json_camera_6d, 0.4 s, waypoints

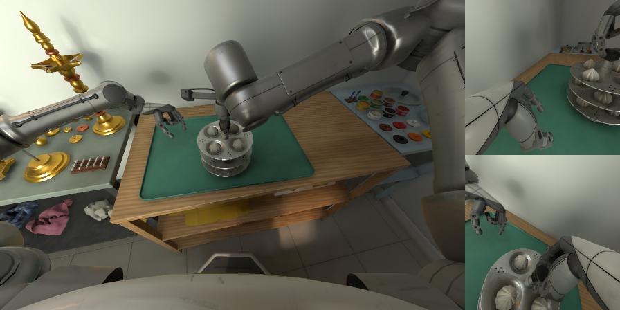R -25 -97 500, -1 64 77, -2 -77 64, 24, tips 15 30 134, 26 70 136, 6 70 135, -11 47 60. L -225 -98 634, 40 78 48, -61 62 -50, 28, tips 14 -20 134, 16 -81 135, 7 -47 80, -11 -43 71. Camera 537, 0 -63 -78
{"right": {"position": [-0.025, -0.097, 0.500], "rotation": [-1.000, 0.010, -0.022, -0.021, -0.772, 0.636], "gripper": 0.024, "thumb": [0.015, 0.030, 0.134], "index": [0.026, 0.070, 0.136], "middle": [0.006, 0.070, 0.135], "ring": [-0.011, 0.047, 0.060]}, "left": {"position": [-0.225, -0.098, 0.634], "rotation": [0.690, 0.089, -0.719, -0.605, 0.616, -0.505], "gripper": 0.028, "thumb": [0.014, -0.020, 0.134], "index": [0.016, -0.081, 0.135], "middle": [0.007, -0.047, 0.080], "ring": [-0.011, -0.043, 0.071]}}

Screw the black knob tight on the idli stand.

{"right": {"position": [-0.026, -0.098, 0.500], "rotation": [-0.719, -0.537, 0.442, 0.695, -0.559, 0.452], "gripper": 0.009, "thumb": [0.015, 0.038, 0.132], "index": [0.025, 0.065, 0.135], "middle": [0.006, 0.066, 0.134], "ring": [-0.011, 0.047, 0.060]}, "left": {"position": [-0.225, -0.098, 0.634], "rotation": [0.690, 0.088, -0.719, -0.605, 0.616, -0.505], "gripper": 0.028, "thumb": [0.014, -0.021, 0.134], "index": [0.016, -0.081, 0.135], "middle": [0.007, -0.047, 0.080], "ring": [-0.011, -0.043, 0.071]}}
